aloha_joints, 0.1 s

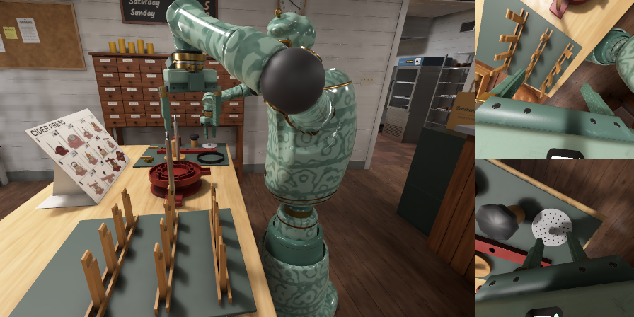R joints 116 78 -121 101 -115 89 -139, 436 -463 69, 0 1 -100, -71 -70 0, 45. L joints 137 67 -97 116 -117 139 118, 380 322 321, 0 0 -100, -87 -49 0, 110. Torso joints 299. Base. Camera 271 875 442, 0 -93 -36, -100 -1 2
[2.396, 1.173, -1.701, 2.025, -2.039, 2.424, 2.067, 1.00, 2.026, 1.358, -2.116, 1.760, -2.010, 1.561, -2.426, 0.41, 0.299, 0.000, 0.000, 0.000]

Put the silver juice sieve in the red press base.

[2.401, 1.173, -1.701, 2.025, -2.039, 2.429, 2.064, 1.00, 2.030, 1.325, -2.146, 1.724, -1.980, 1.522, -2.418, 0.41, 0.298, 0.000, 0.000, 0.000]
